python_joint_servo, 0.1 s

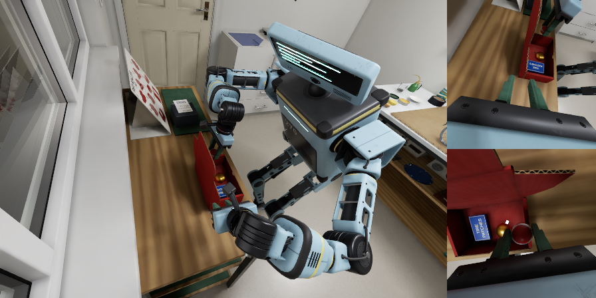R joints 120 20 -82 105 77 -96 80, 501 -38 112, 20 0 -98, 6 -100 1, 43. L joints 99 44 -42 80 107 -94 -58, 583 234 182, -3 -71 -70, -100 4 0, 30. Torso joints 320. Base. Camera 775 488 734, -37 -61 -71, -92 37 16
right.servo_j([2.088, 0.351, -1.440, 1.833, 1.348, -1.674, 1.396])
right.gripper.move(0.043)
left.servo_j([1.722, 0.769, -0.741, 1.400, 1.876, -1.638, -1.007])
left.gripper.move(0.030)
torso.move(0.320)
base.move(0.000, 0.000, 0.000)

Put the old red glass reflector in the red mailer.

right.servo_j([2.058, 0.248, -1.464, 1.690, 1.293, -1.646, 1.431])
right.gripper.move(0.035)
left.servo_j([1.722, 0.769, -0.741, 1.401, 1.876, -1.638, -1.005])
